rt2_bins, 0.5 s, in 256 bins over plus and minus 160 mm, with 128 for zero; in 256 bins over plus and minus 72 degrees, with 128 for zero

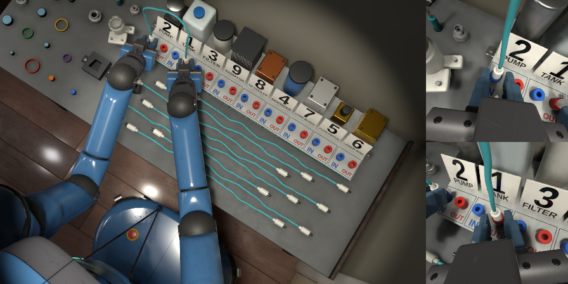R 634 200 67, 63 38 -68, 51 -86 0, 24. L 635 329 67, 71 18 -69, 24 -97 0, 23. Base. Camera 273 -115 1497, 14 9 -99, 52 -86 0

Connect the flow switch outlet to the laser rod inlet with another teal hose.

0 100 86 156 118 133 133 191 98 108 157 135 137 118 192 128 128 128
